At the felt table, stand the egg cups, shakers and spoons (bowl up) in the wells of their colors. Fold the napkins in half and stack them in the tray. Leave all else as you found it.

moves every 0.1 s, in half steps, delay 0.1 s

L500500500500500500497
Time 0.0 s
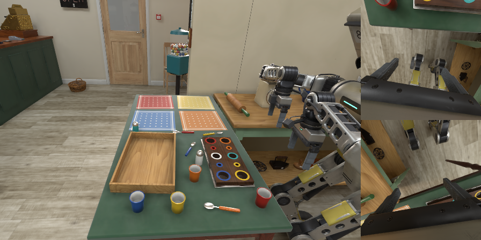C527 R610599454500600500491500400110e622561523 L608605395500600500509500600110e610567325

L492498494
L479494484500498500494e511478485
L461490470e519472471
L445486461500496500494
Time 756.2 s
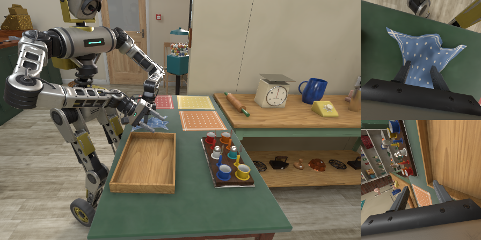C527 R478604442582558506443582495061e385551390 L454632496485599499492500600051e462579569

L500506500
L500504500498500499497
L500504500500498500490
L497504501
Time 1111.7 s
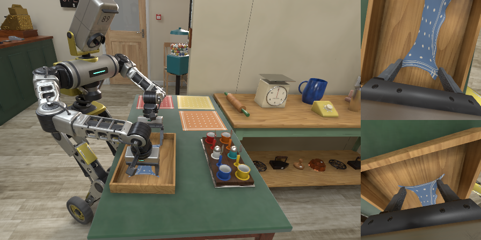C527 R469631396500596528400500501079e400573394 L467630442501595468400500498092e468601528

R489540504503498508500 L503536503
R490536502 L503532503
L503530503506500501497
R491534500 L503528503
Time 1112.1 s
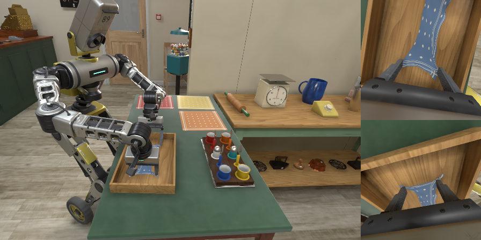C527 R469631396500596528400500500076e399573394 L468630443501595469400500499087e468601528

R492532499
R503504497500500500500 L503504497500500500500
hold
L501504498500500500500
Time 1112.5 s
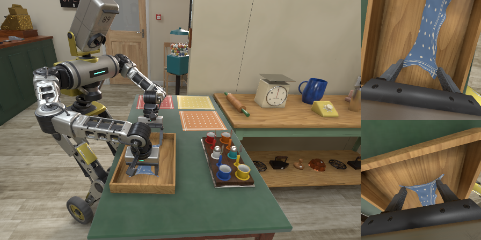C527 R470630395501596528400500500076e399573393 L468630442500595469400500499087e468601528

hold
L500504500
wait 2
R500502500 L500502500
R500494500e502490501 L500492500e500490500
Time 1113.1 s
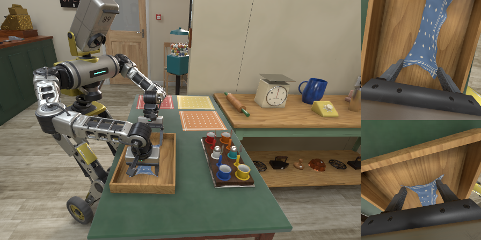C527 R470630395500596528400500500076e399573393 L468630442500595469400500499087e468601528

R500480500e502476501 L500478500e500476500
R500464500e500464500 L500464500e500462500
R499452502e500456500 L500454500e501456498
R500448500e500452500 L501448498e502454496
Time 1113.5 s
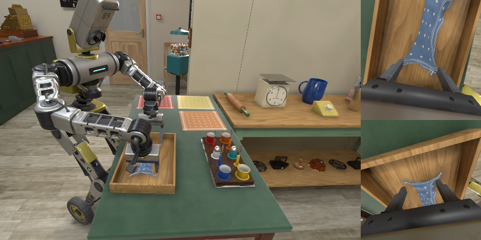C527 R470626395500596528400500500076e399569393 L468626442500595470400500499087e468596528

R500456500e502458501 L500456500e501458498
R500460500e502460501 L500460500e500460500
R500464500e502462501 L500464500e499462502
R500462500e502460501 L500464500e498460499
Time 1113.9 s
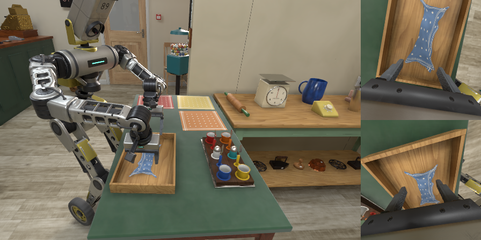C527 R470616396499596528400499500076e399559393 L468615442500595470400500499087e469586527

R500460500e502458501 L500462500e500458500
R500460500e502458501 L500460500e500458500
R500460500e502460501 L500460500e500458500
R500458500e500458500 L500458500e500458500
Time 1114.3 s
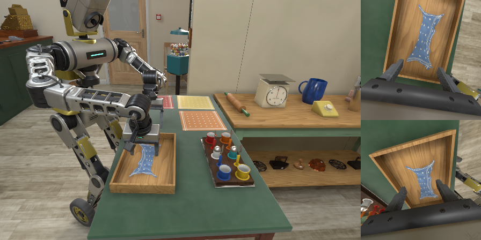C527 R470607396500596528400500500076e399550393 L468606442500595470400500499087e468577527

R500458500e500458500 L500458500e500458500
R500464500e502460501 L500462500e500460500
R500474500e501466503 L500474500e497466503
R500488500e501480503 L500488500e498480504
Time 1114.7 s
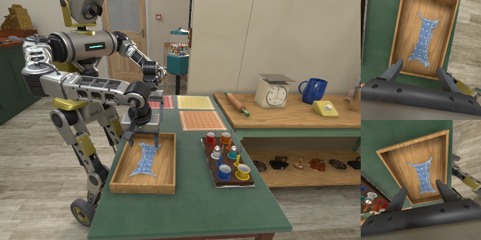C527 R470598396500596528400500500076e399541393 L468597442500595469400500499087e469568527

L500498500e499494502
hold
hold
hold
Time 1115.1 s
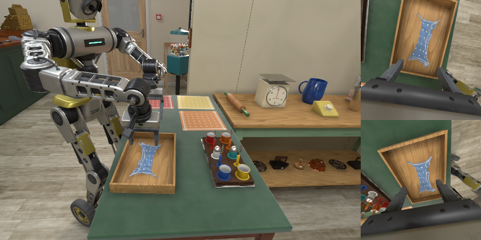C527 R470596396500596528400500500076e399539393 L468596442500595470400500499087e468566528

R501500503501500498500 L506504511501508498500
R501502507500500496500 L516508524503516499503
R502504512497500492500 L525514539503522497500
R503504512498502490500 L529516548504528495500
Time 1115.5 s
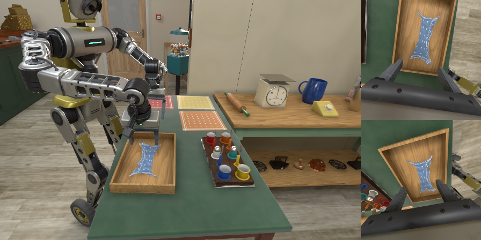C527 R470596397502596528400502500076e398539393 L470597446499596471400501506090e469566530

R505504513498502488500 L532520553506532496500
R504504515498500488497 L533520554506534496504
R503504514497500488500 L533520556506534496500
R503504514497502488500 L533518556506534496500
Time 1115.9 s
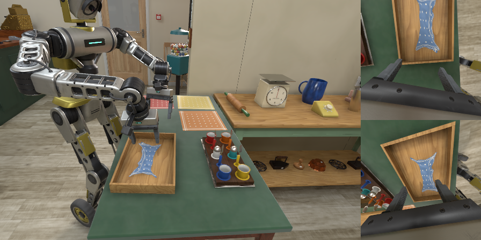C527 R471597400510596526401510501073e394540391 L477601457496597475405503530094e472566539

R504506515498502490500 L534518556506532496500
R504504515498500490500 L535520555504532495504
R504504515497500488500 L535520555504534495500
R504504517497502488500 L533520556506534496500
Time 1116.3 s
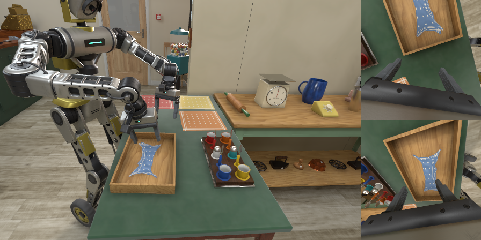C527 R472598403518595524402518501073e390541389 L484605469493598480415505553098e475565549

R504504515498502488500 L534520556506534496500
R504504515498500488497 L534520556506534496504
R504504515497500488500 L534518556506532496500
R504504515497500488500 L535518555504532495500
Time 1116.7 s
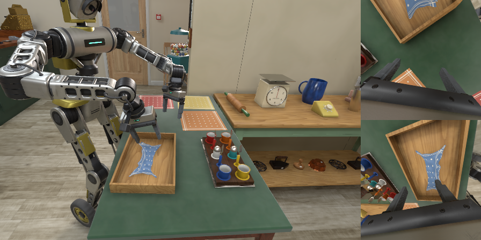C527 R473599406527594522404527501070e386542388 L492610481491599486431504573102e476563557

R504504515498500488500 L535518555504534495500
R503504514498502488500 L534520556506534496504
R503504514497502488500 L534518556506534496500
R504504517496500489500 L535518555504534495500
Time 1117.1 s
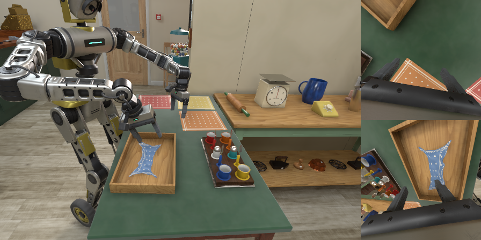C527 R473600409535591520407536502070e383543387 L499614493492599492452503588106e476561564

R504504517498500490500 L535518555504532495500
R505504518497502486497 L534520552504532495500
R507506525494502478500 L528520545504528495500
R510508537493502471500e482508497 L522522536504522495500
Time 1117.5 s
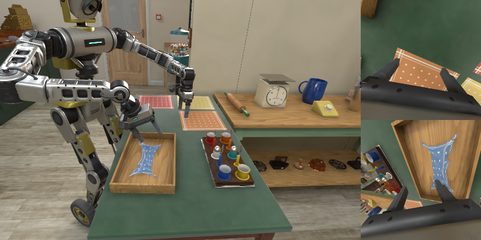C527 R474601413545588517411545501067e381545386 L507618504494600497474502597106e476559569

R510508543492502468500 L517530527503516497500
R510508543493502466495 L515536522501514498500
R510508543493502466500 L510536517501512498500
R510506543493502466500 L507532514501508498500
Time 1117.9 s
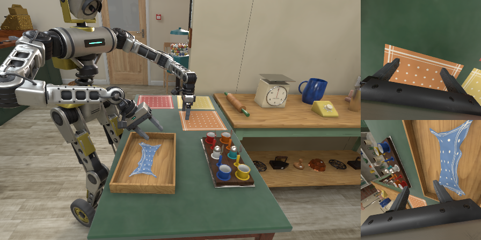C527 R476602421562578512422562499062e377548386 L510623510495600499486500599106e475560572

R509506539493502471500 L505526509501506498500
R508504532493502475500 L504522506501504498500
R507502525495502481500 L503516503
R504502517497500486500 L503510503500502500500
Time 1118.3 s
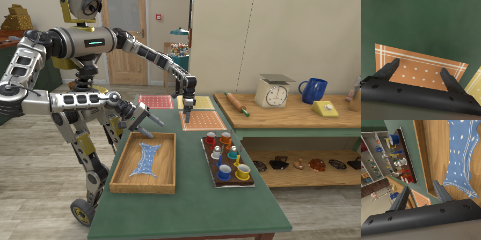C527 R478604430578562507438579497062e374557389 L511630512496600500491500600106e474562572

R503502508497500492500
R501500503 L500502500
hold
hold
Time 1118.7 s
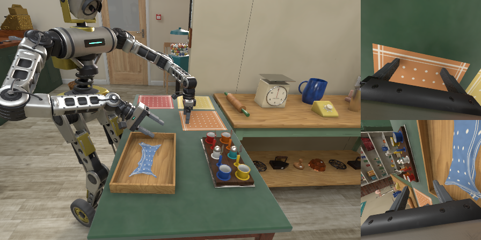C527 R479604432582558506443582496062e374561390 L511631512496600500492500600106e474562572

hold
hold
L500498500
R497498501 L500496500
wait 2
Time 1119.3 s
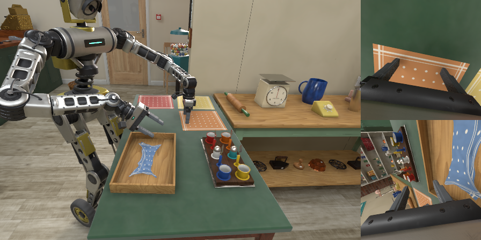C527 R478604432581558506442582496062e373561390 L511630512496600500492500600106e474562572

hold
L500504500
L500510500
L500516500
L500514500
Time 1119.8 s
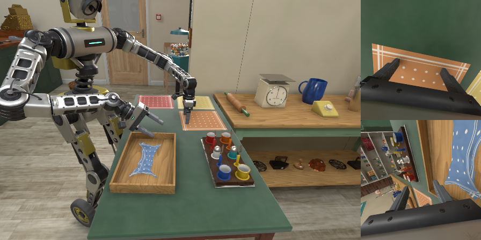C527 R478604432581558506442582496062e373561390 L511632512496600500492500600106e474562572

L500506500
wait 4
L500504500
L497504501
L496504500
L492502499500500500500
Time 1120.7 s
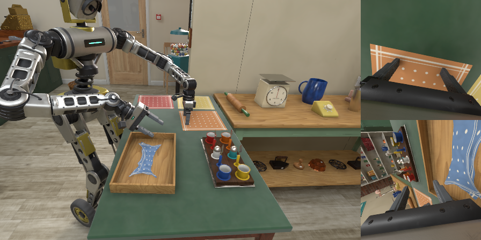C527 R478604432581558506442582496062e373561390 L511633512496600500492500600106e474563571

L486504498
L484504497
L482504497
L480504496
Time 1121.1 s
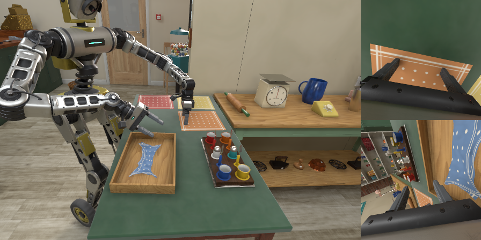C527 R478604432581558506442582496062e373561390 L509633512497600500491500600106e473563572

L480504496
L480504496
L482504497
L480504496
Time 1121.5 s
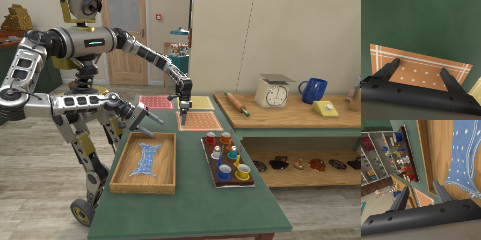C527 R478604432581558506442582496062e373561390 L505633511497600500491500600106e473564573

L479504498
L479504498
L481504498
L482504497
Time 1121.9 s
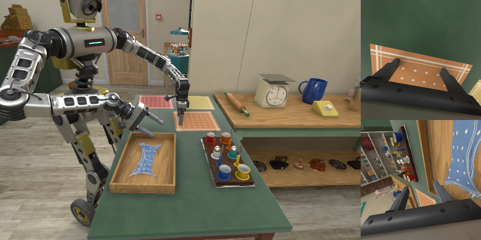C527 R478604432581558506442582496062e373561390 L502633510497600500491500600106e472564574

L484504497
L486504498
L488504497
L492504499
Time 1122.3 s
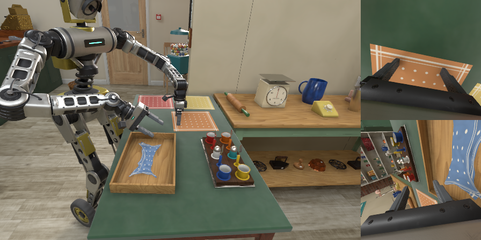C527 R478604432581558506442582496062e373561390 L499633510497600500491500600106e472565575

hold
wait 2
L496504500
L490504498
L482504497
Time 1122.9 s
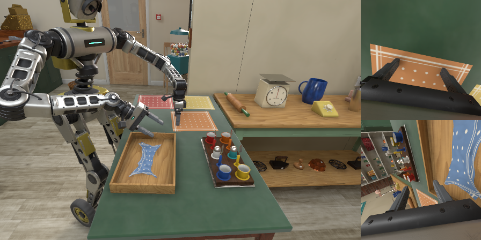C527 R478604432581558506442582496062e373561390 L498633509497600500491500600106e472565575

L474504495
L469504495
L466506494
L462504492
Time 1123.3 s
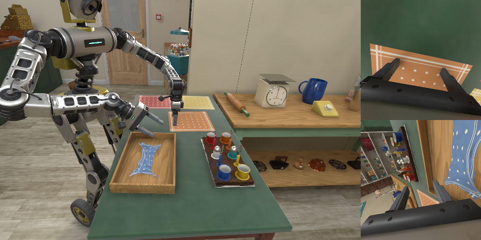C527 R478604432581558506442582496062e373561390 L493633508497600500491500600106e471566576

L462504492
L462504492
L462504492
L462504492
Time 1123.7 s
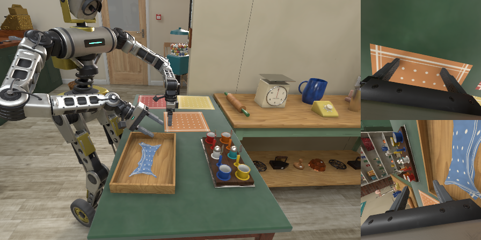C527 R478604432581558506442582496062e373561390 L486633507497600500491500600106e470567576

L462504492
L462504492
L462504492
L462504492
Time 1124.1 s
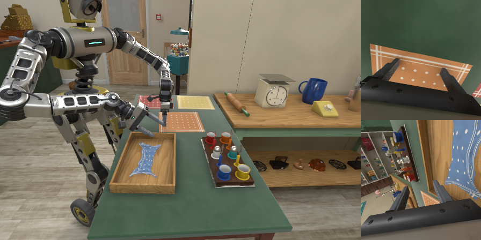C527 R478604432581558506442582496062e373561390 L478633505497600500491500600106e469568576

L462504492
L462504492
L462504492
L462504492
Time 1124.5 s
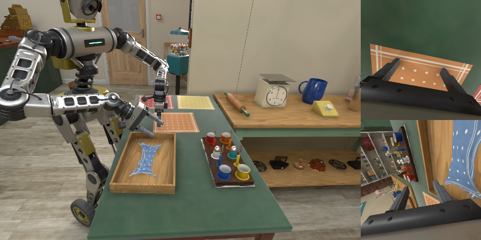C527 R478604432581558506442582496062e373561390 L471633504497600500491500600106e468570575

L462504492
L462504492
L462504492
L461504494
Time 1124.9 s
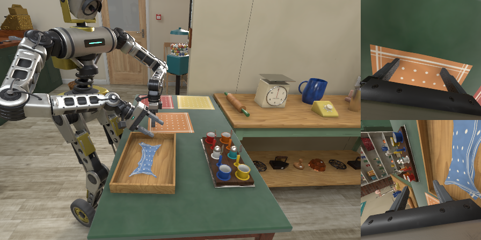C527 R478604432581558506442582496062e373561390 L463633502497600500491500600106e467572574

L461504494
L462504492
L462504492
L462504492
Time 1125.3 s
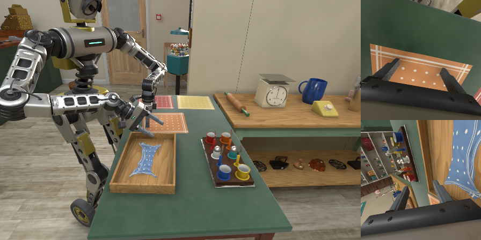C527 R478604432581558506442582496062e373561390 L456633500497600500492500600106e466574572

L462504492
L462504492
L464502493
L462502492
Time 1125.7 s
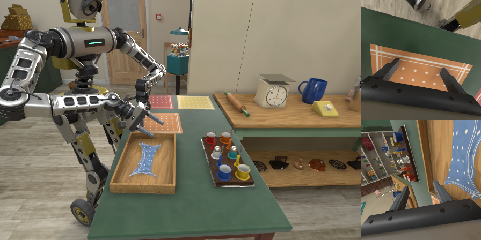C527 R478604432581558506442582496062e373561390 L448633499497600500491500600106e464577570

L462504492
L464504493
L464504493
L462502492
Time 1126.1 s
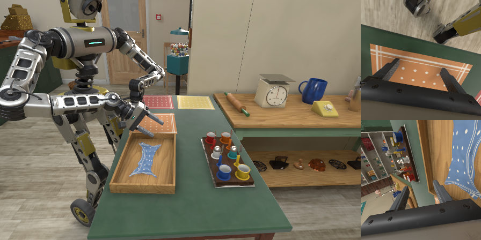C527 R478604432581558506442582496062e373561390 L441633497497600500491500600106e462580567

L462504492
L466504494
L470502494
L476502496
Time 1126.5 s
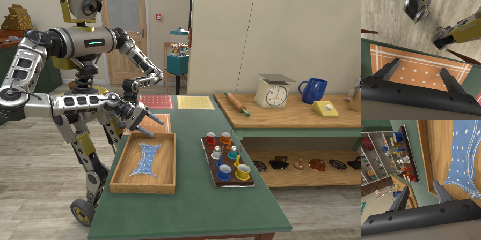C527 R478604432581558506442582496062e373561390 L433633496497600500491500600106e460583563

L482502497
L488502497
hold
hold
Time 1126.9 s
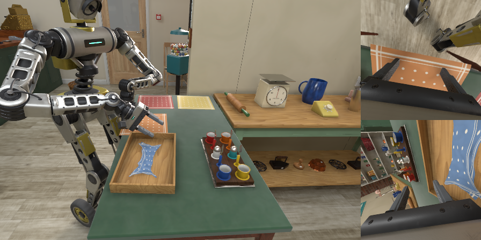C527 R478604432581558506442582496062e373561390 L429633495497600500491500600106e459584561

hold
L500482500
L502464501
L512452498493492497500
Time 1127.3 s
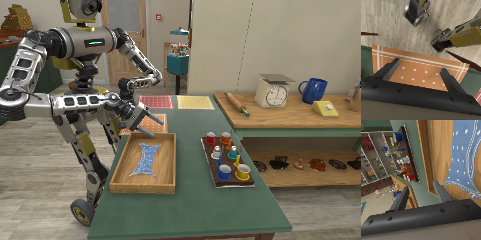C527 R478604432581558506442582496062e373561390 L429630495496600500492500600106e459584561

L521452496488484493500
L530462496485478489500
L533472495482476490500
L535476495481474489500
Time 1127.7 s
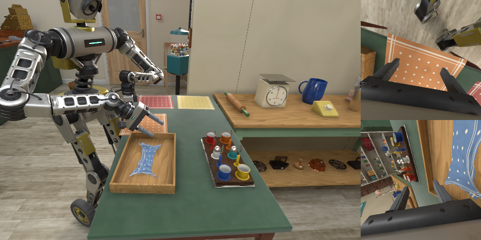C527 R478604432581558506442582496062e373561390 L434621494503599490480510597106e461582563

L535478495481474488500
L535478495481474488500
L535478495481474489500
L537476496479474489500
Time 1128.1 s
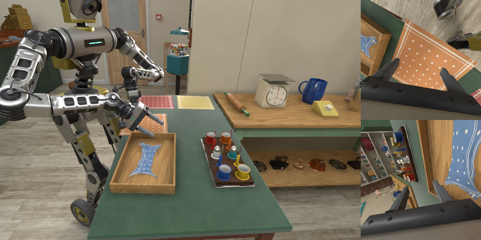C527 R478604432581558506442582496062e373561390 L442616493514596478463526589106e461580569

L537476496481474488500
L535478495481474488500
L537480496481474488496
L534484497481474489500
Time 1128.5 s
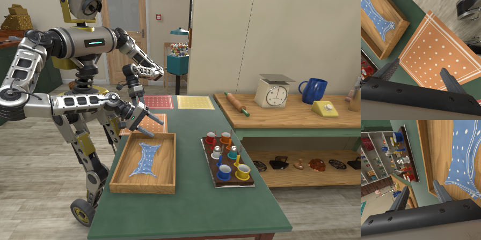C527 R478604432581558506442582496062e373561390 L449611492528591468449542575106e460580574

L531488498481474489489
L531492498481474488500
L531494498481474488493
L529496499481474488500
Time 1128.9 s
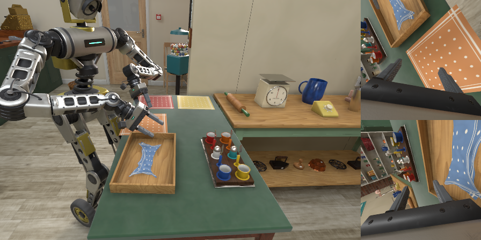C527 R478604432581558506442582496062e373561390 L456609492542583463440556557087e458580578

L530494500481474489493
L530494500481474489500
L530494500481474488494
L529492499480474487500
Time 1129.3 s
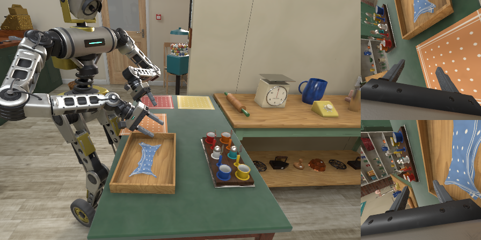C527 R478604432581558506442582496062e373561390 L463607492556573461436568536074e455582580

L530492500481474488493
L530492500481474488500
L528494501481476489495
L525494502482478490500
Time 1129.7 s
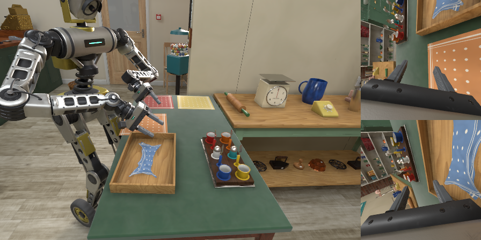C527 R478604432581558506442582496062e373561390 L469606492569562464438577514062e451585580

L522496501486480492500
L517496501490484493500
L511496500492490494500
L506498501
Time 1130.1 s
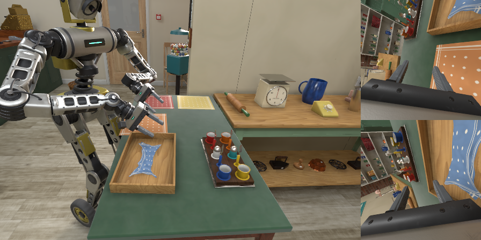C527 R478604432581558506442582496062e373561390 L474605492577554468442581498063e449587579

L502500501500500500497
L500500500500500500500
L500500500
hold
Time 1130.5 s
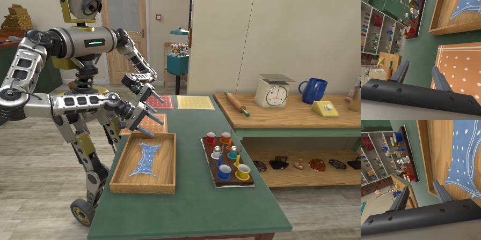C527 R478604432581558506442582496062e373561390 L474605492578553468443582496060e448587579

hold
B497500500
B489500500
B476500500
B464500500
